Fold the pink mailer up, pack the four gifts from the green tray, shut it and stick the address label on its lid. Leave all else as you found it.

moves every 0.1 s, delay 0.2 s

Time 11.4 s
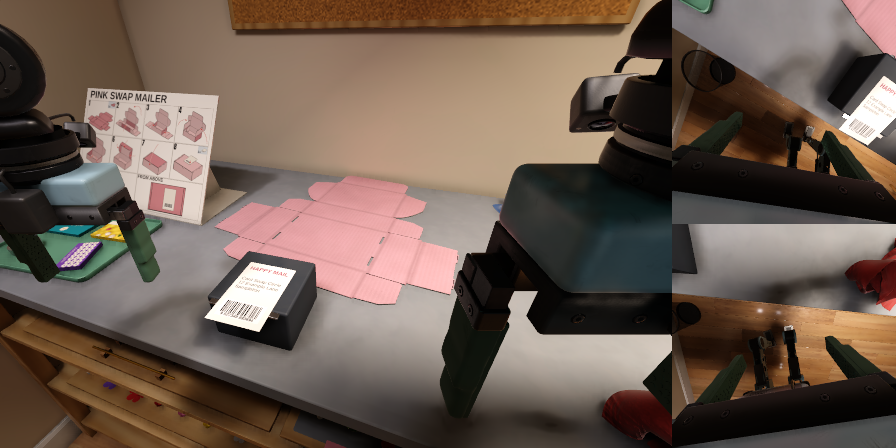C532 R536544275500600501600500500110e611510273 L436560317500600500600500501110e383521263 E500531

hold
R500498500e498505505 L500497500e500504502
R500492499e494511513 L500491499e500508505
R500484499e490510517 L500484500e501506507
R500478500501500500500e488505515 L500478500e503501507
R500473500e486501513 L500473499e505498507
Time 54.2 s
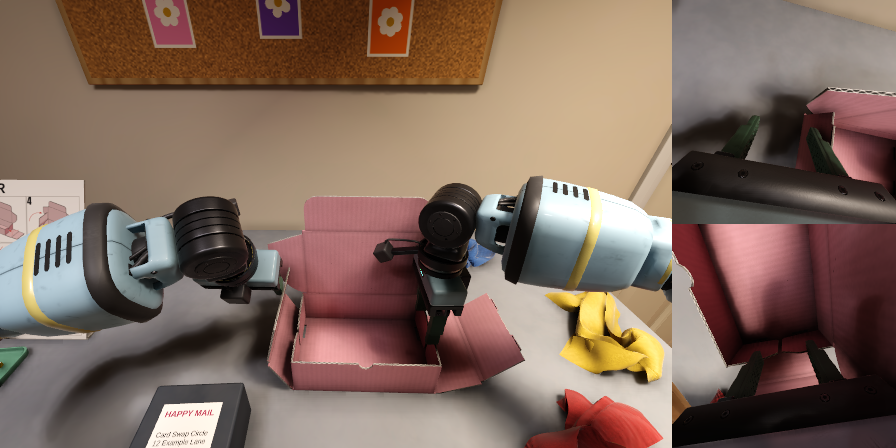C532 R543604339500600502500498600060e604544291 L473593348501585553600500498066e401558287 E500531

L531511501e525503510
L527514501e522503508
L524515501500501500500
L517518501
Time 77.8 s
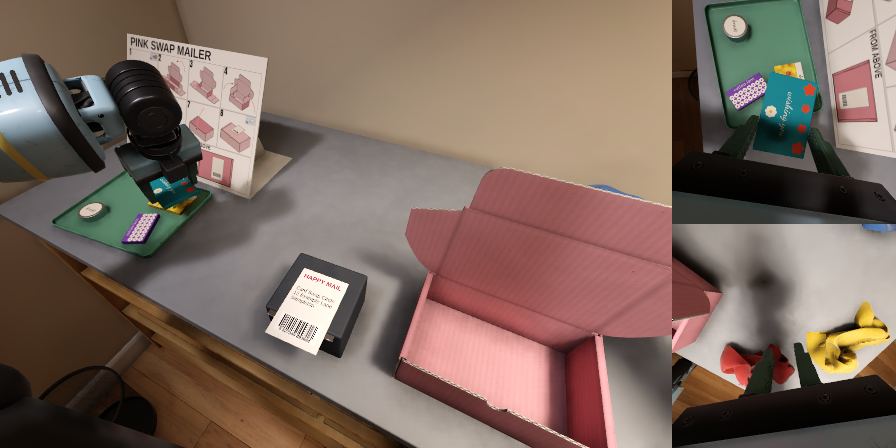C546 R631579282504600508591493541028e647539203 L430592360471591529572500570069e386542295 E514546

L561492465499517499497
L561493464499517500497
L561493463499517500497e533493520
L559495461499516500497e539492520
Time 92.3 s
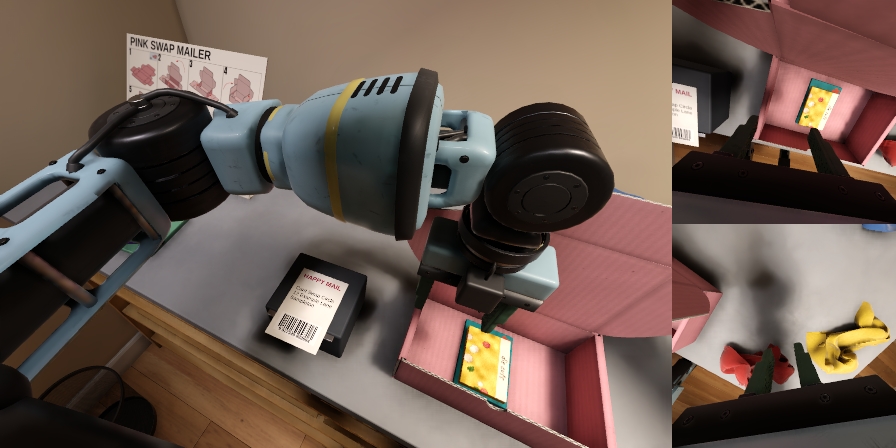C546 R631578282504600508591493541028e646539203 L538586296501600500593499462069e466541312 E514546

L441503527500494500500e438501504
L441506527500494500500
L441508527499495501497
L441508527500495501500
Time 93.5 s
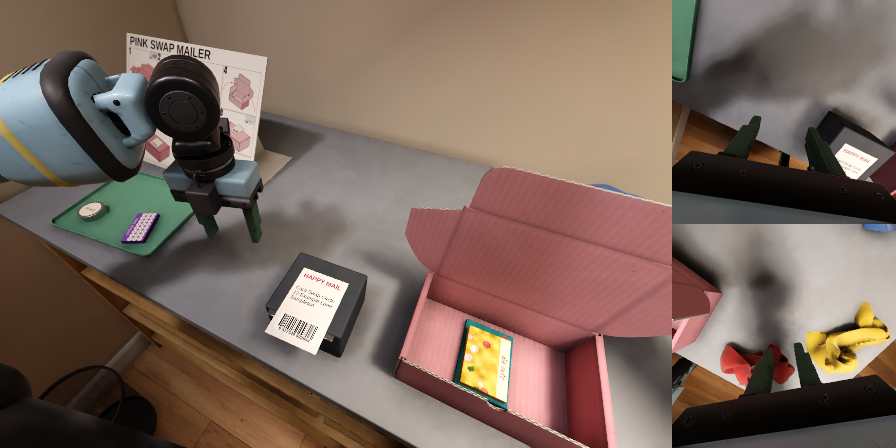C546 R631578282504600508591493541028e646539203 L462590331500600500599500486063e394545301 E514546

L441499527500494500497e477499479
L442500527500494501500e482499482
L442500527500495501500e486500485
L441499528501495500500
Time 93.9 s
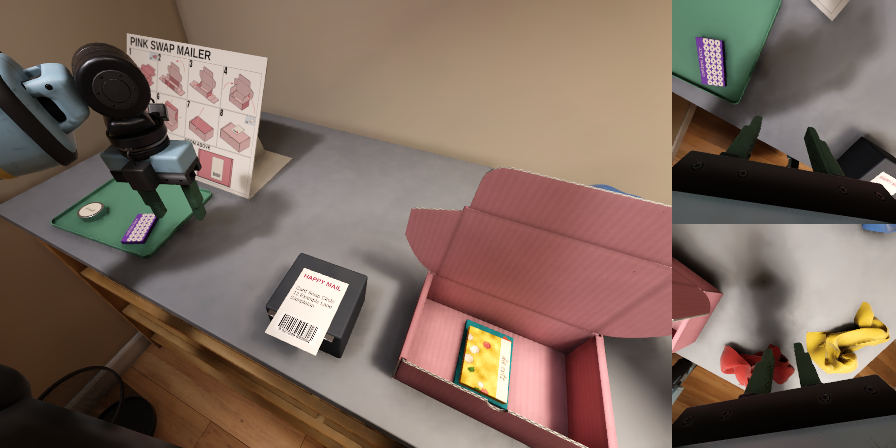C546 R631578282504600508591493541028e646538203 L437589343501600499600499494060e382544291 E514546

L443506526500495500500
L450517522501495501500
L462528517501496501500
L480532509
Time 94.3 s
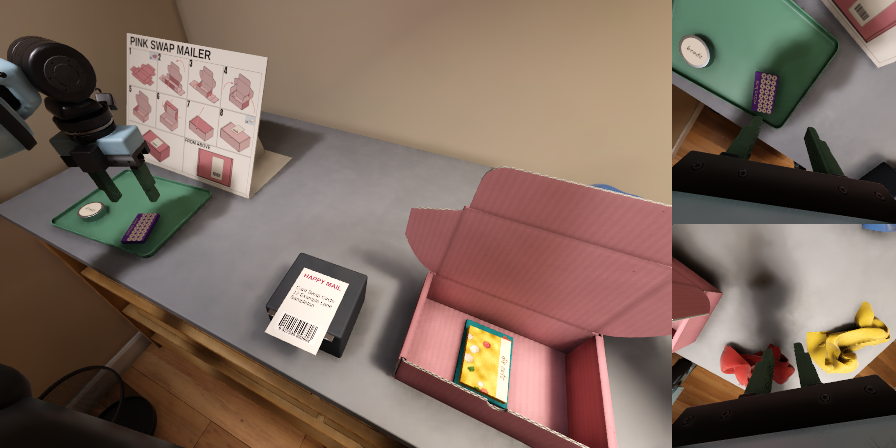C546 R631578282504600508591493541028e647539203 L412591355501600499600499501060e377545286 E514546

L495526503
L501514501
L501504500
hold
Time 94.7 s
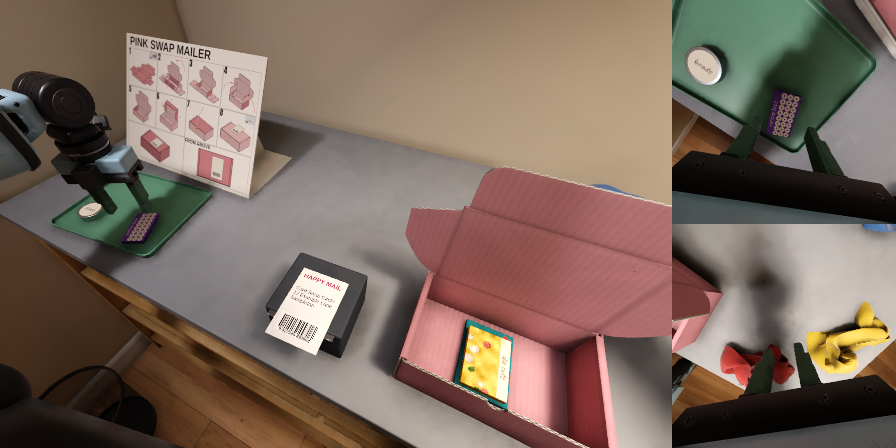C546 R631578282504600508591493541028e646539203 L404603358500600500600500504060e377548285 E514546

hold
L500513498500501500500
L499525496
L499525497e499502499
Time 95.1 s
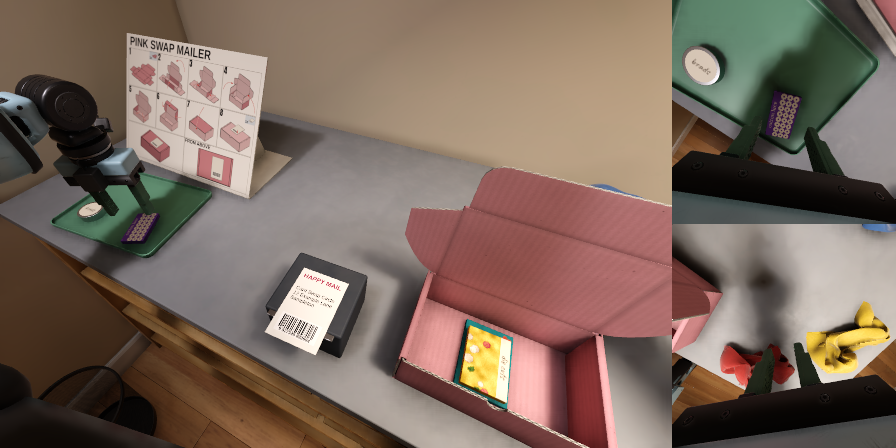C546 R631578282504600508591493541028e646539203 L404603358500600500600500504060e377548286 E514546

L500517499e501501502
L500510500500500500500
L500507500500500500497
L500504500500500500497
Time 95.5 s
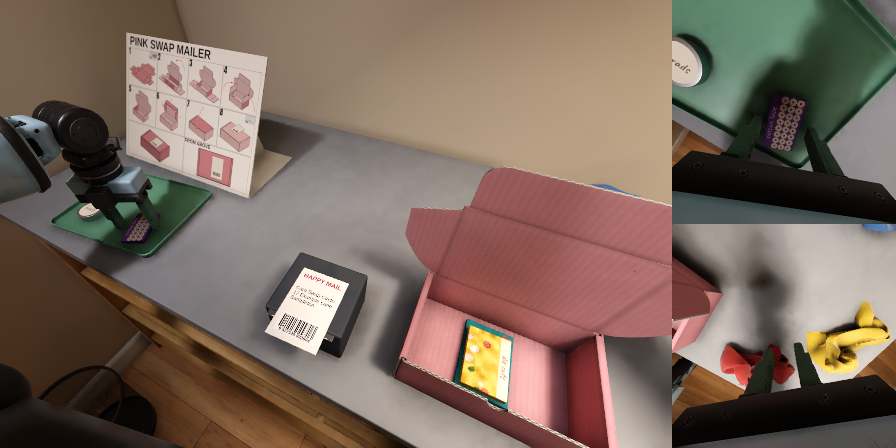C546 R631578282504600508591493541028e646539203 L404613357500600500600500503060e376550285 E514546

L500502500500500500497
L500500500500500500497
L500500500500500500497
L500500500500500500497
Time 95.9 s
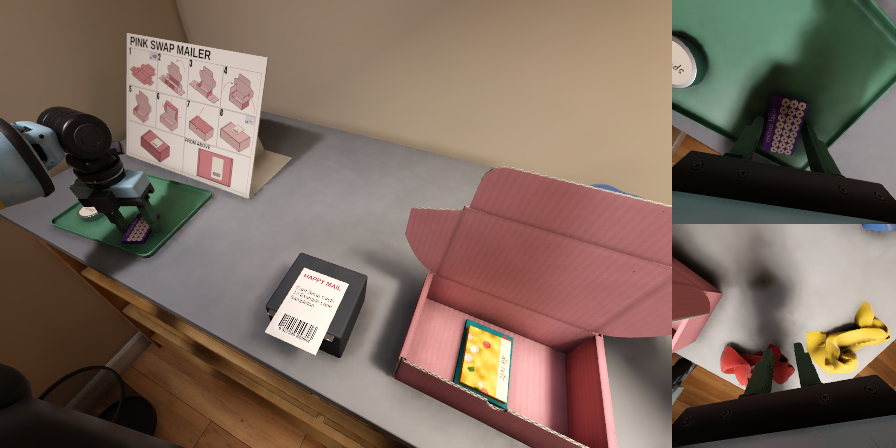C546 R631578282504600508591493541028e646539203 L404614357500600500600500503054e376551285 E514546

L500500500500500500497
L500500500500500500497
L500500500500500500497
L500500500500500500497
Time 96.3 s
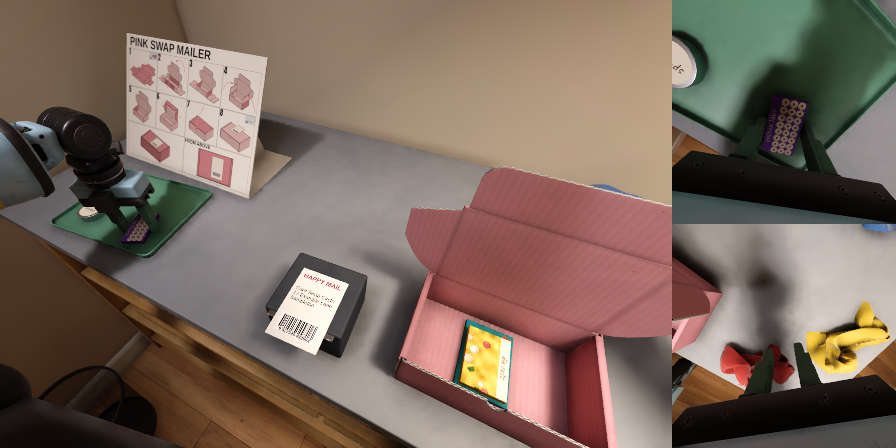C546 R631578282504600508591493541028e646539203 L404614357500600500600500503048e376551285 E514546

L500500500500500500497
L500500500500500500497
L500500500500500500497
L500500500500500500497
L500500500500500500497
L500499500500500500497
L500499500500500500497
L500500500500500500497
L500500500500500500497
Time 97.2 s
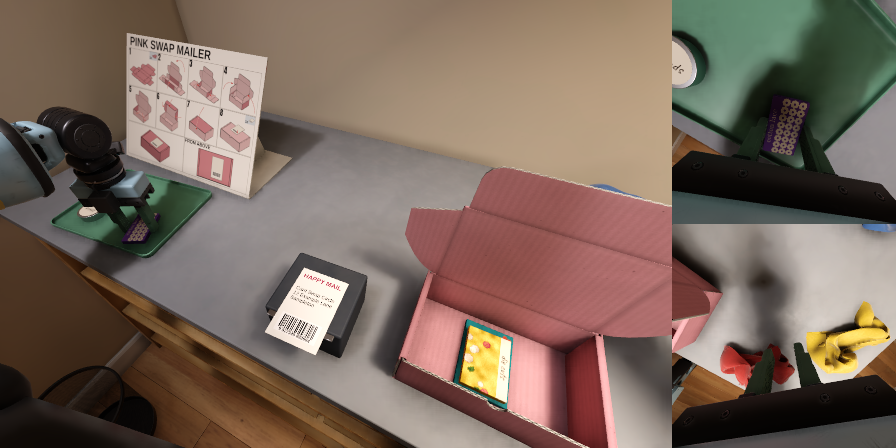C546 R631578282504600508591493541028e646539203 L404614357500600500600500503044e376551285 E514546

L500500500500500500497
L500498500500500500497
L500487500500500500497
L501473500500500500497
L504456499500500500497
L511445496500501500497
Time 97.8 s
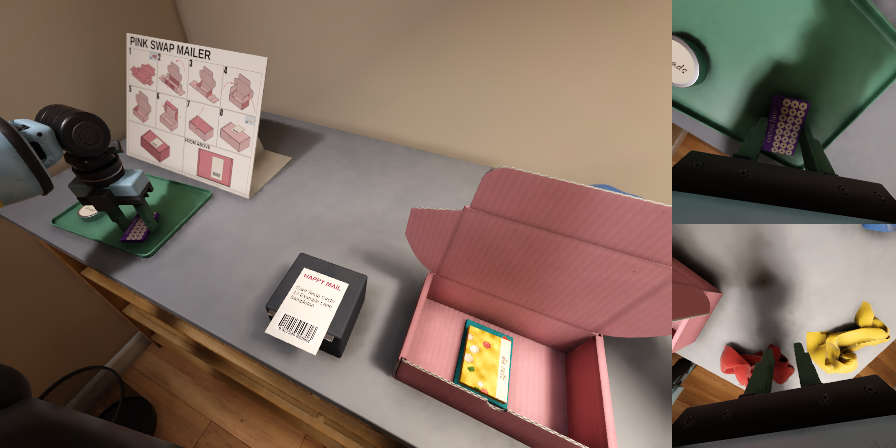C546 R631578282504600508591493541028e646539203 L404610357500600500600500503044e376549285 E514546

L529453487500503500497
L547471479499505500497e504492505
L558487475499505500497e507495508
L562495474499505500497e511497513
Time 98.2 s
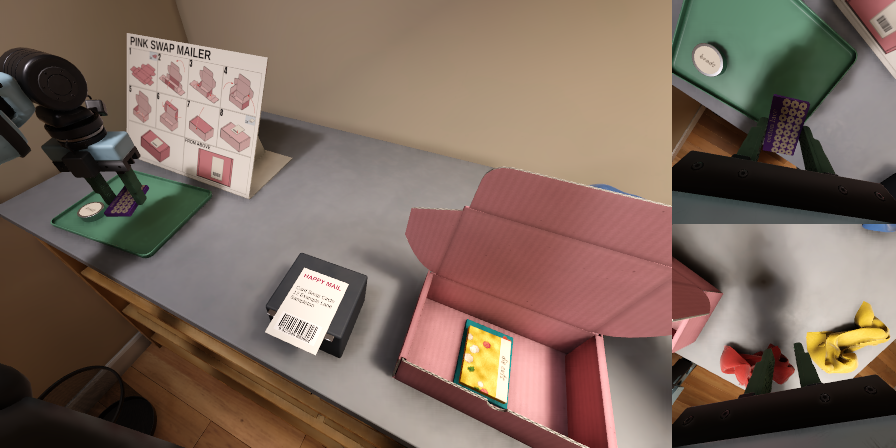C546 R631578282504600508591493541028e647539203 L413591353500600500600500500044e377545286 E514546

L563499473499506500497e516499517
L563499472500506500497e520500520
L564498473500505499497e522499521
L562500472499505500497e529501525
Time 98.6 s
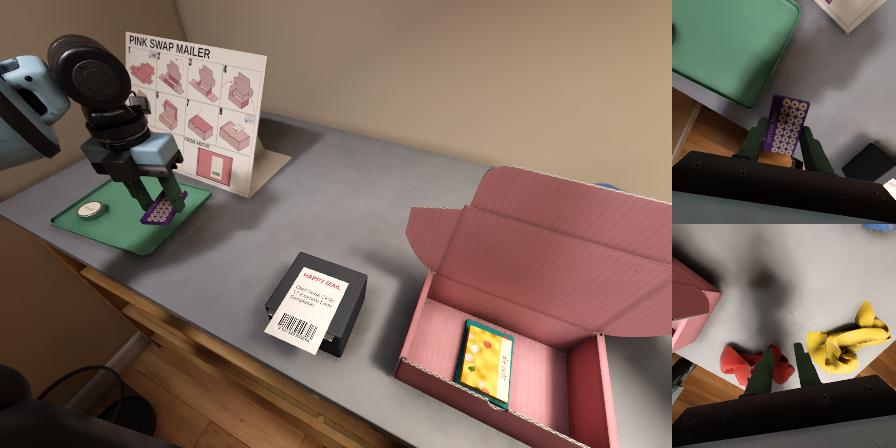C546 R631578282504600508591493541028e646539203 L435588343499600499600500493044e381544290 E514546

L563497473500506500497e533500526
L562498473500506500497e538498526
L563499473499506499497e545496526
L563498473500505499497
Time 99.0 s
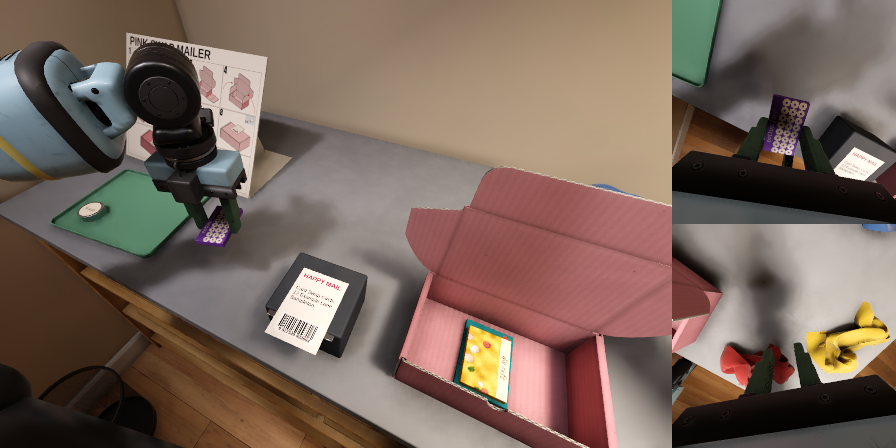C546 R631578282504600508591493541028e646539203 L463587331499600500599501485044e393544300 E514546

L562499473500505500500
L562498473500506500500
L562498473500506500497
L562498472500505499500e562494509
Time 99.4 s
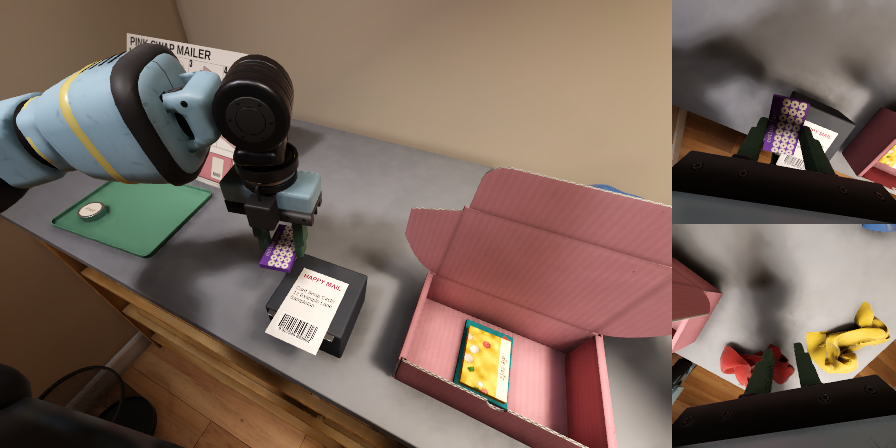C546 R631578282504600508591493541028e646539203 L489587319499600500597501477044e414543311 E514546

L562498472500505499497
L562498473500506499500
L562499473500506500500
L562498473500506500497
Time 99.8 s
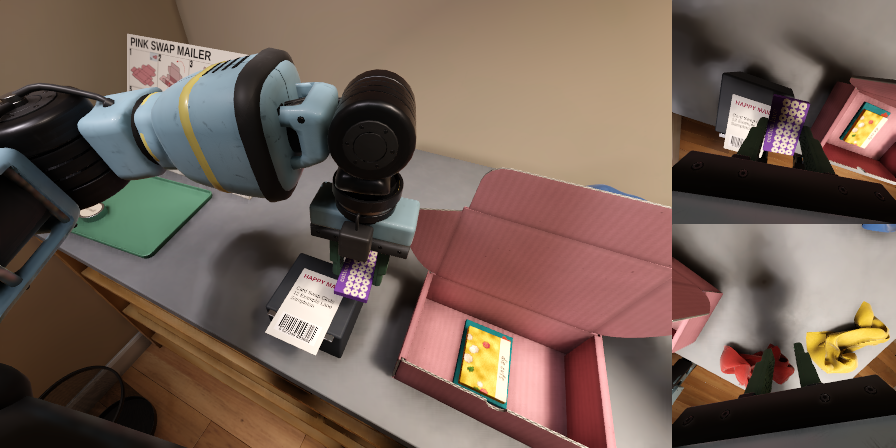C546 R631579282504600508591493541028e646539203 L516586307500600500595500469044e440541316 E514546

L562499473500506499500e563495483
L560504475500505499497e558496479
L549523479501504499500
L535542485501503499500
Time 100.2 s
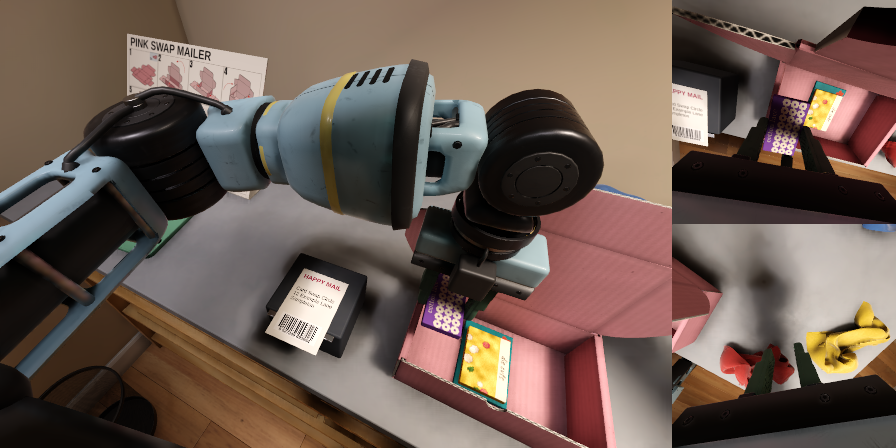C546 R631579282504600508591493541028e646539203 L543586295499600499592501460044e468540311 E514546

L517550494500502499497
L505547500
L499536502500500499497
L499522501e498509500
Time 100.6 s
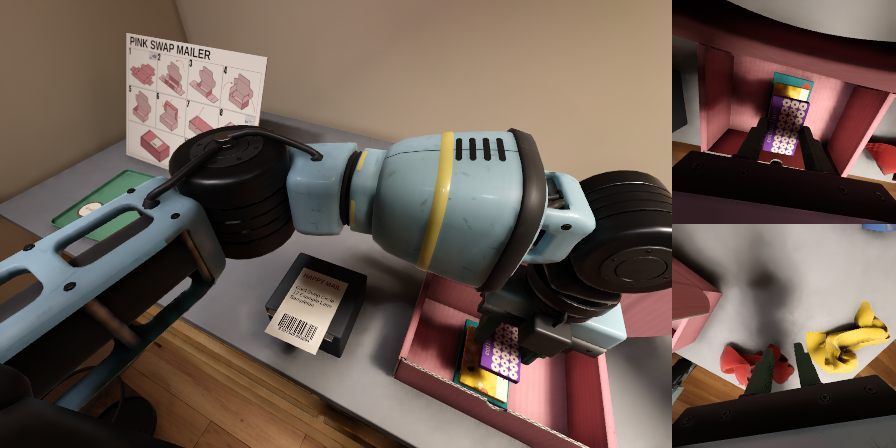C546 R631578282504600508591493541028e646539203 L559602288499600500590500456044e483550304 E514546

L499510500
hold
hold
hold
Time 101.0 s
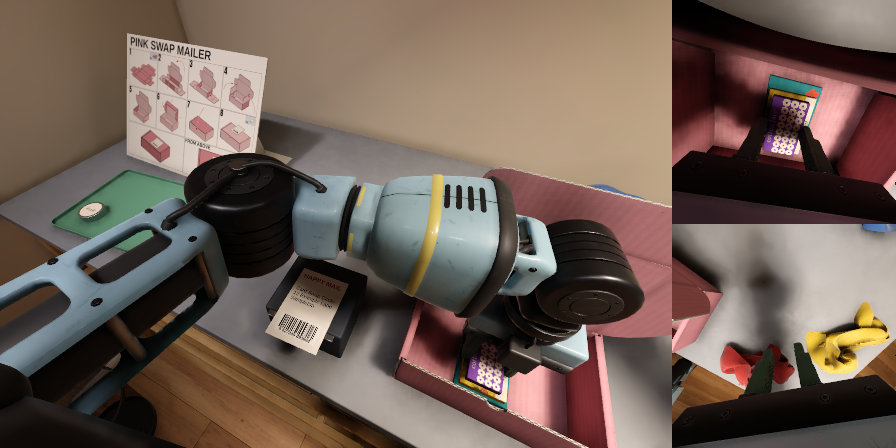C546 R631578282504600508591493541028e646539203 L559611289500600500590500456044e483552304 E514546

L500501500500500501513
hold
hold
hold
L500488501
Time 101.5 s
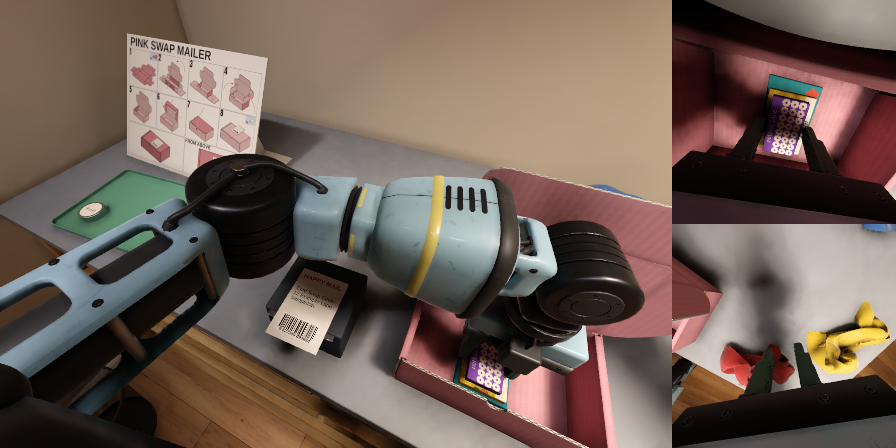C546 R631579282504600508591493541028e646539203 L559611289500600500590500456058e483552304 E514546

L500467500
L492453504500499500500
L477450510501496500500e477473513
L461460517501493500500e464476518
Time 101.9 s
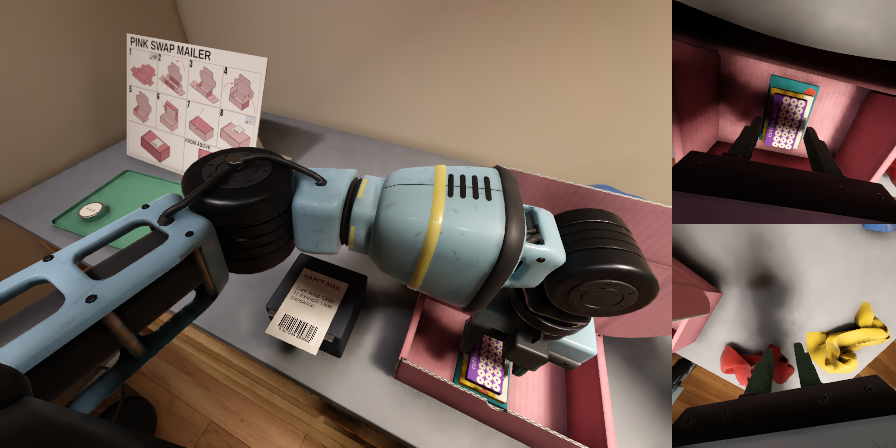C546 R631578282504600508591493541028e646539203 L559605289500600500590500456057e483549304 E514546

L449475522501491500500
L442486525501490500500
L439491526501490501500
L439494525501489501500
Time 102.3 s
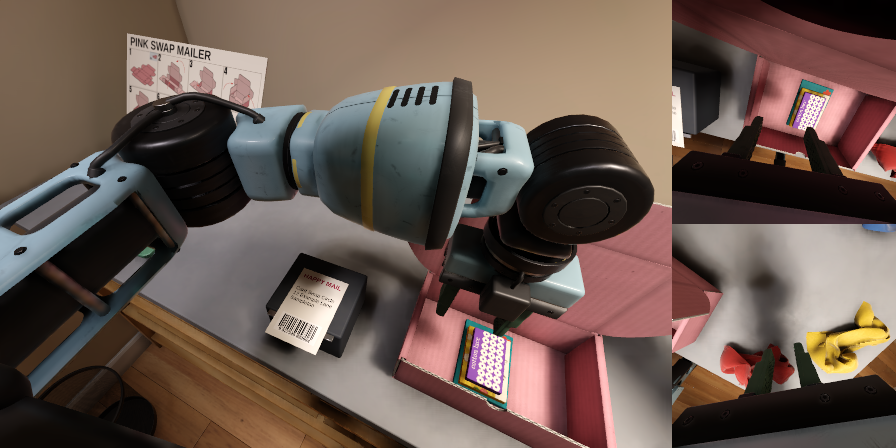C546 R631578282504600508591493541028e646539203 L544588295500600501593500464057e469540311 E514546

L439498525501489501500e437499506
L438502526502490501503e437500501
L439504527502490501500e438502496
L439506526501489501500e440503491
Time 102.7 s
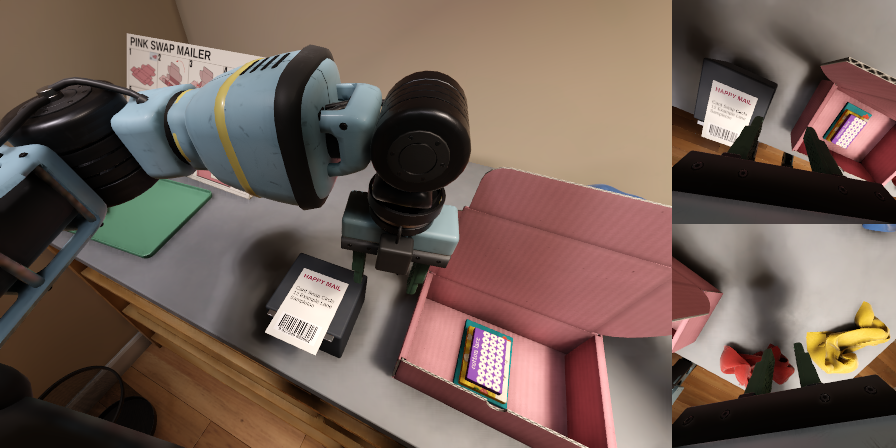C546 R631578282504600508591493541028e646539203 L515585307500600504598501481058e436540315 E514546

L439507526501489501500
L439507526502490501500
L440506526502490501500
L440506525502490500500
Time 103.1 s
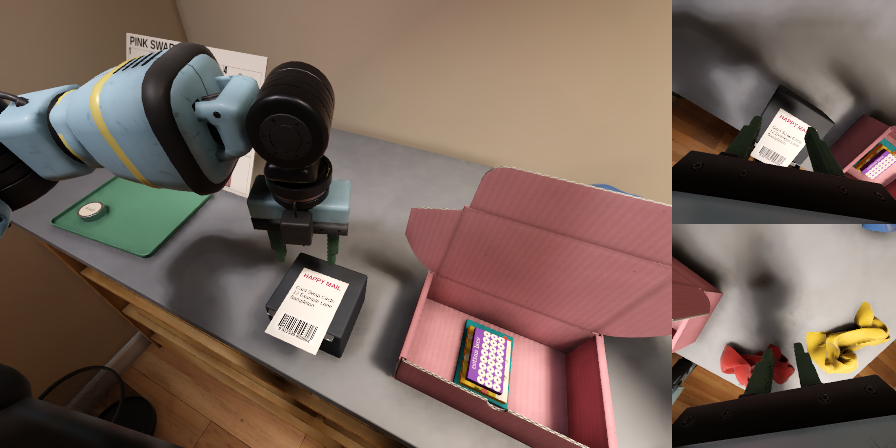C546 R631578282504600508591493541028e646539203 L492587317498600506600502495060e416541312 E514546

L439507525501489500500e452502472
L439507526501489501500e459499472
L440506526502490501500
L440506526502490501500
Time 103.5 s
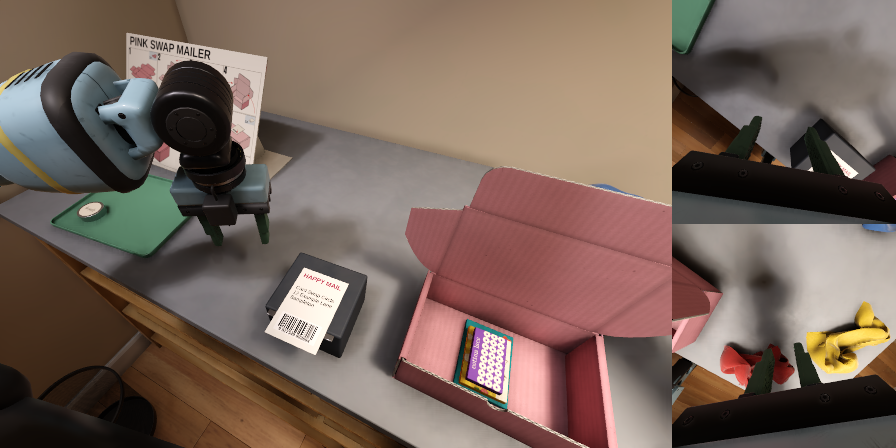C546 R631578282504600508591493541028e646539203 L466590329497600508599502511060e394543301 E514546

L440506526502490500500
L439506526502490500500
L439507525502489501500
L440505525502489501503
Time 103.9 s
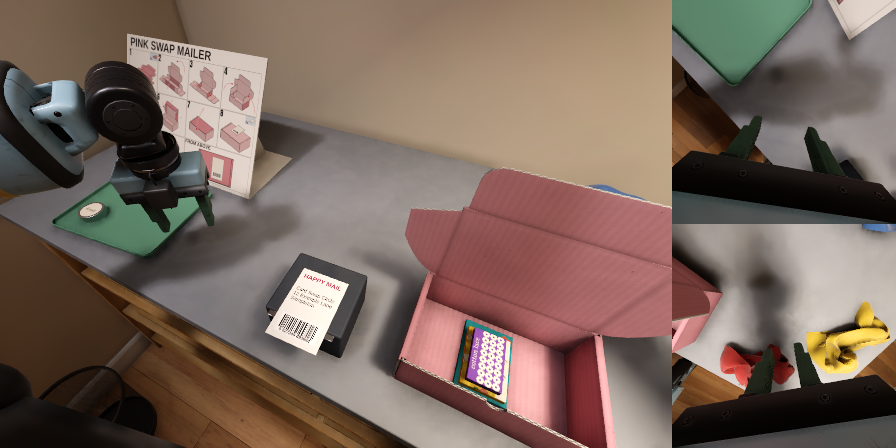C546 R631579282504600508591493541028e646539203 L440593340495599510597502526060e380545289 E514546

L440503526502490501500
L440499526502490500500e492495490
L440496525502490500500
L440491525502489501500
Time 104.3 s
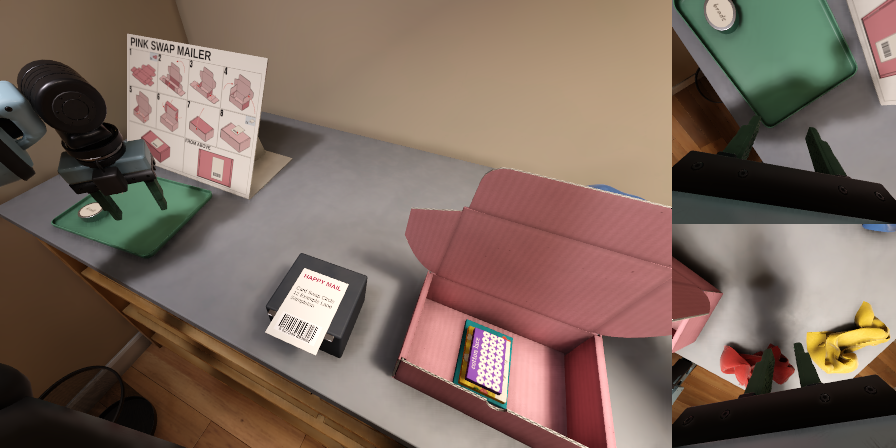C546 R631579282504600508591493541028e646539203 L410595353493599511591502542063e373545281 E514546

L441490525502490501500
L445498524502491501500
L451513522502491501500
L465524516502494501500
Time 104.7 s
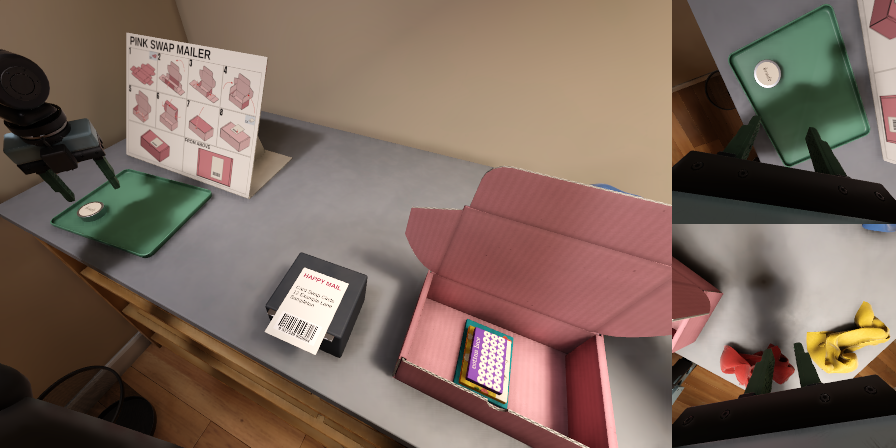C546 R631578282504600508591493541028e646539203 L387591362491599512584501554063e373544281 E514546

L484529508
L497523502
L502511500
hold
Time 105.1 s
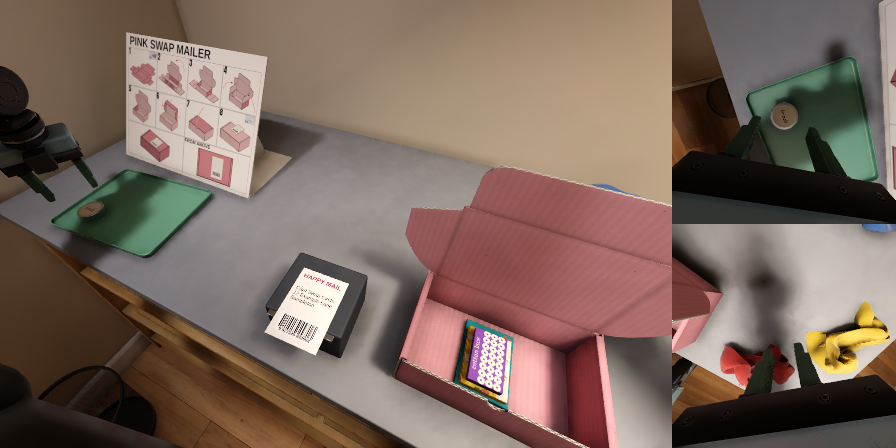C546 R631578282504600508591493541028e647539203 L372600368490599513579500561063e375546284 E514546

L501500500500499500500
hold
hold
L500513502
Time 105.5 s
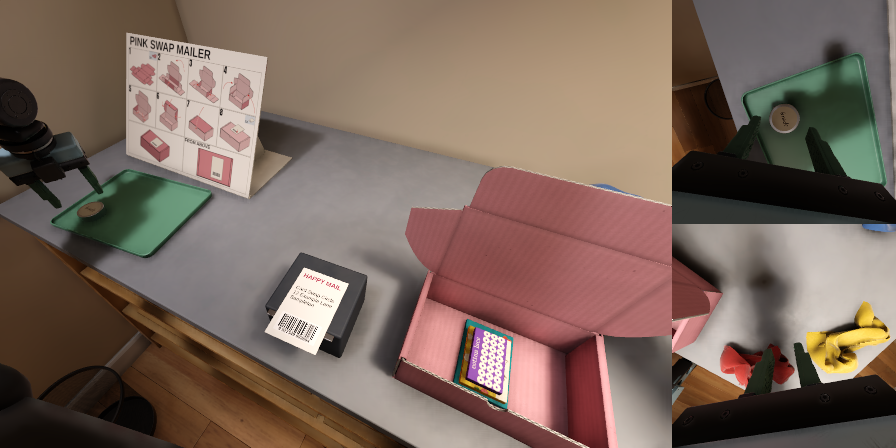C546 R631578282504600508591493541028e646539203 L372602368489599513579500562063e375547284 E514546

L501524503
L501524502e503504503
L500517501
L499510500
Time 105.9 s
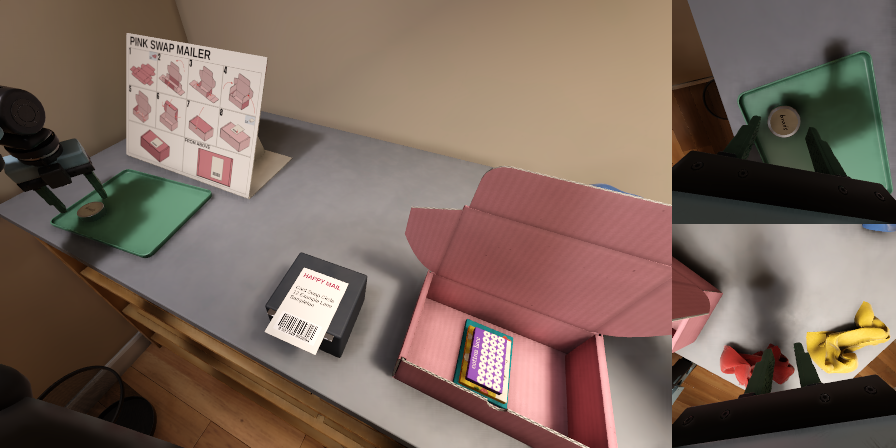C546 R631578282504600508591493541028e646539203 L372609369489599513579500562063e376549285 E514546

L500508499500500500497
L500504500501500500497
L500502500500500500497
hold
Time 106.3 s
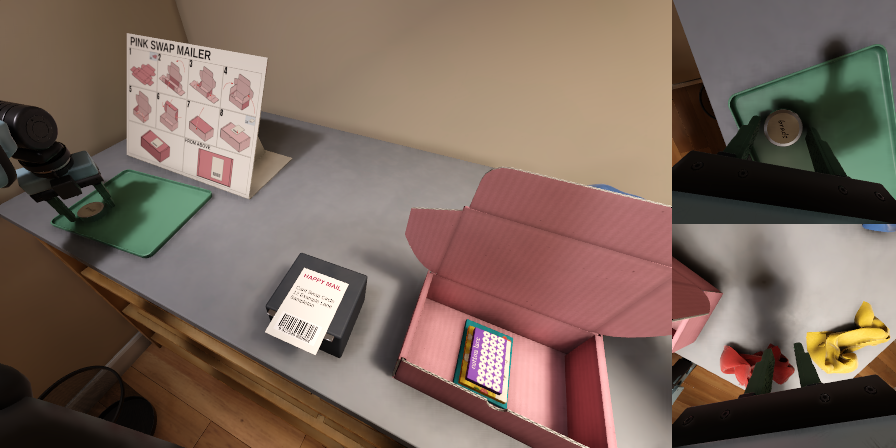C546 R631578282504600508591493541028e646539203 L372613369489599513579500562061e377550285 E514546

L500500500500500500497
hold
L500500500500500500497
hold
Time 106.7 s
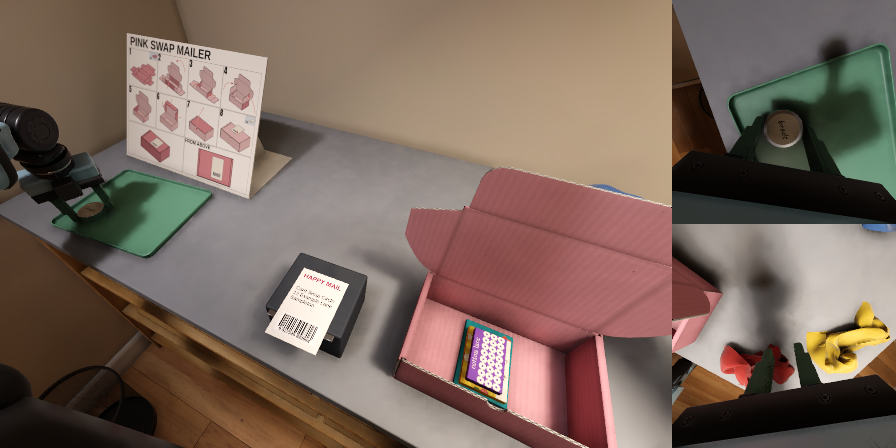C546 R631578282504600508591493541028e646539203 L372614369490599513579500562055e376550285 E514546

L500500500500501500497
hold
L500500500500500500497
hold
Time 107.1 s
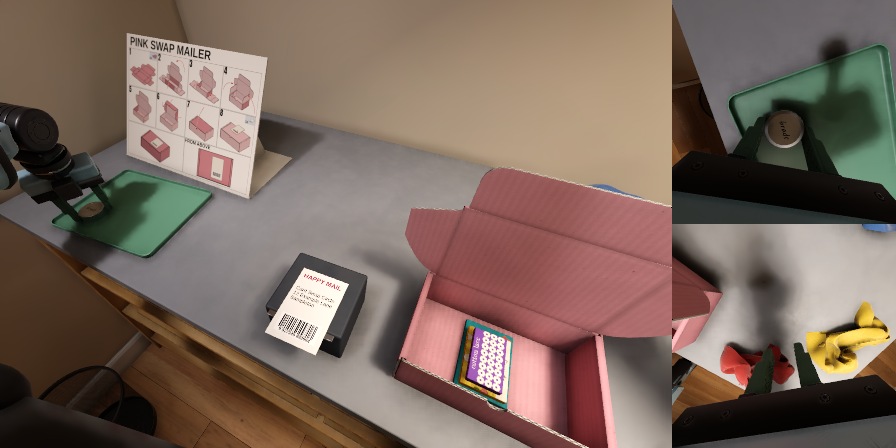C546 R631578282504600508591493541028e646539203 L372614369490599514579500561050e376550285 E514546

L500500500500500500497
L500499500500500500497
L500499500500500500497
L500500500500500500497
L500500500500500500497
L500500500500500500497
L500498500500500500497
L500487500500500500497
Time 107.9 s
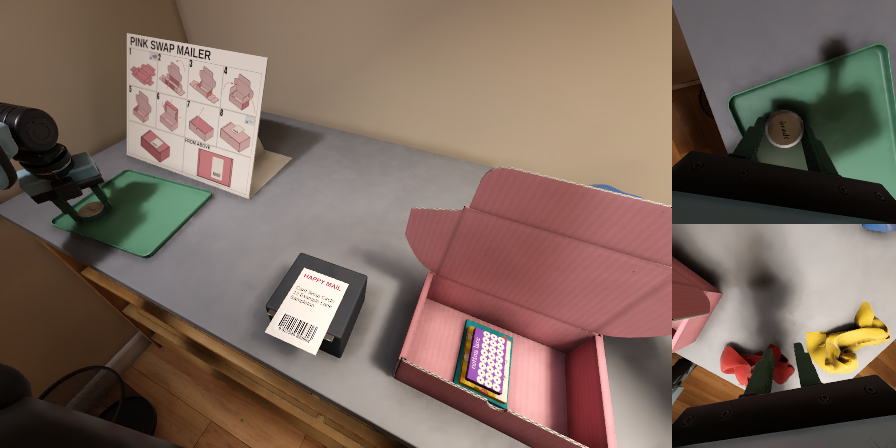C546 R631578282504600508591493541028e646539203 L372614369490599513579500561050e376550285 E514546

L501473500500500500497
L504455499500500500497
L511445496500501500497
L530454488500507500497
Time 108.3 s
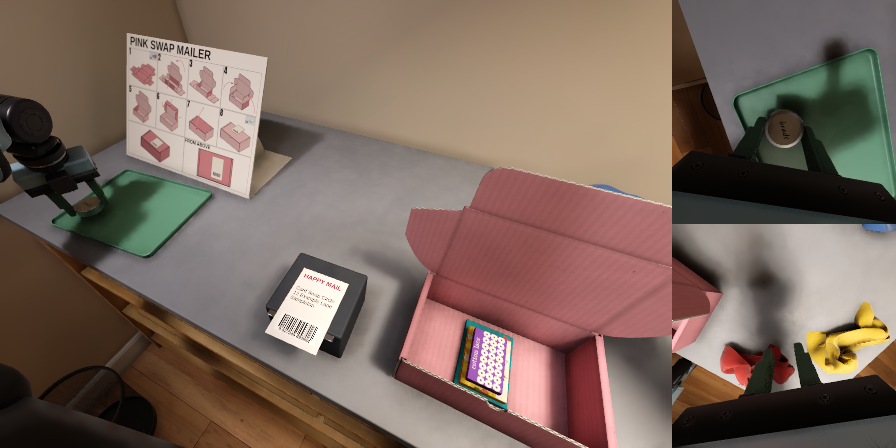C546 R631578282504600508591493541028e647539203 L372608369490599514579500561050e376549285 E514546

L548471480500513500497e490491487
L559486475500516500497e491494488
L563495474499516499497e495497493
L564500474499516499500
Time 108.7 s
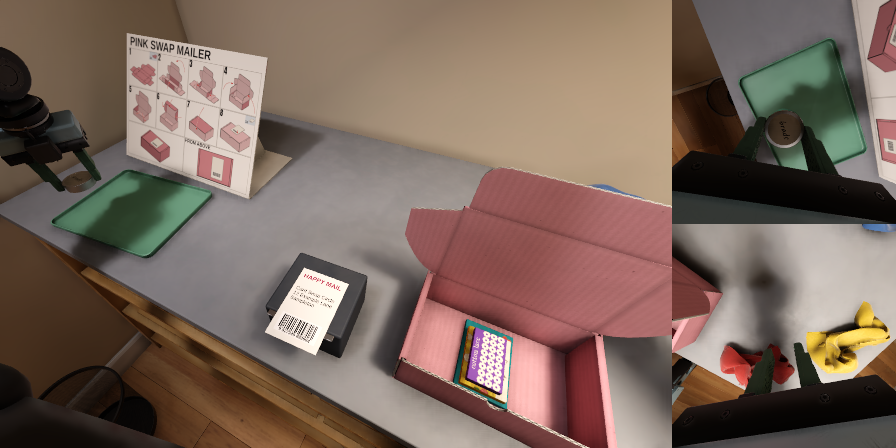C546 R631578282504600508591493541028e646539203 L384589364491598515585500553050e373544281 E514546

L564500474499516499500
L565500473499517500500
L566500473499517500500
L565500473499516499500e512498516
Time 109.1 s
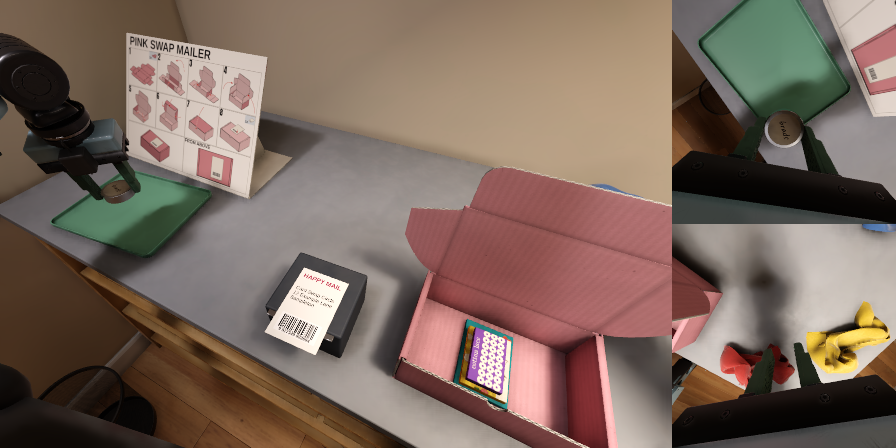C546 R631578282504600508591493541028e646539203 L411587353494598517595500532050e372543280 E514546

L565499473499516499500e516498520
L565499473500516499500e523498525
L564499473500516500500e526499527
L564498474500516499500e530497528
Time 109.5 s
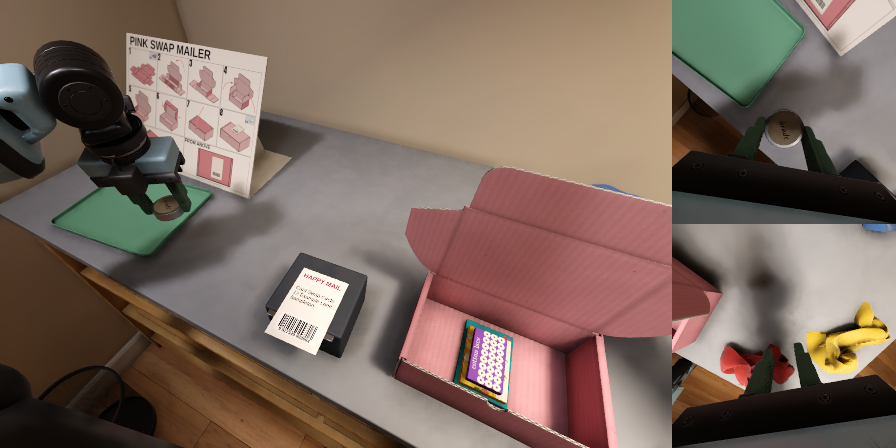C546 R631578282504600508591493541028e646539203 L439587341498598517600500508050e378543287 E514546

L564499473499516499500e537497530
L564498473499516500500e541496530
L563499473500516500500
L564499474500516500500
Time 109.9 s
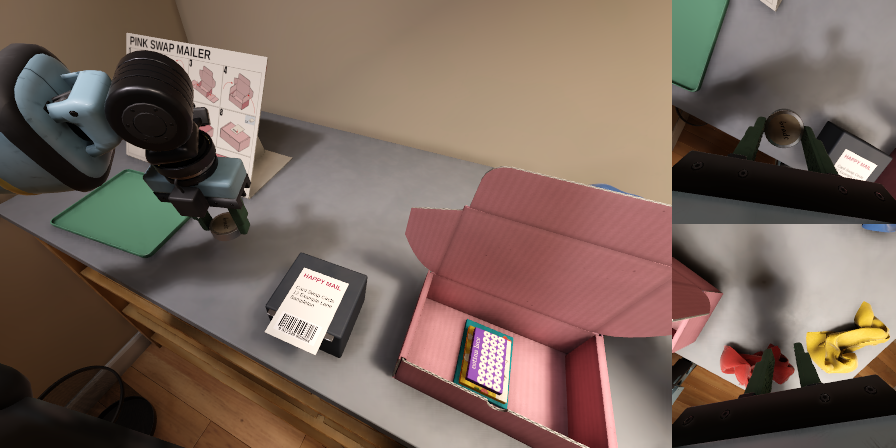C546 R631578282504600508591493541028e646539203 L466586330503598517599500484050e391542299 E514546

L564499474500516499500
L564498473500516499500e558495519
L563498473500516500500e559495515
L563498473500516500500e562496510
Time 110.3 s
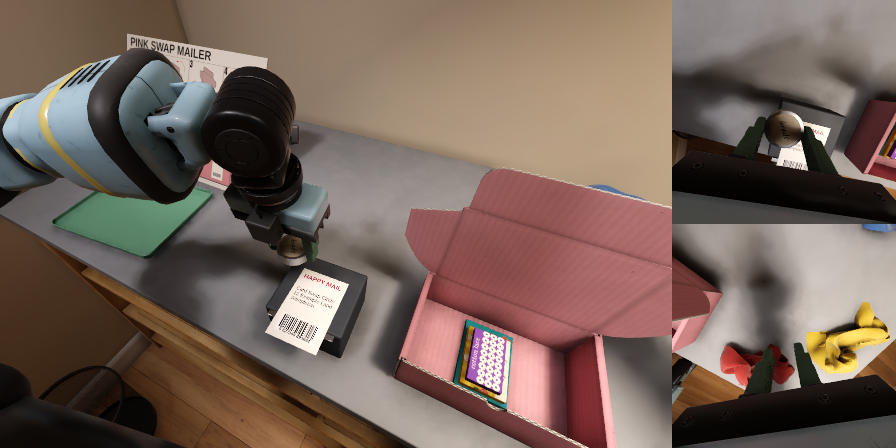C546 R631579282504600508591493541028e646539203 L494586318507599516592500461050e413542311 E514546

L563498473500516499500e563497504
L563498473500516499500e562496499
L563499473500516499500e563498494
L563499473500516500500e563499489
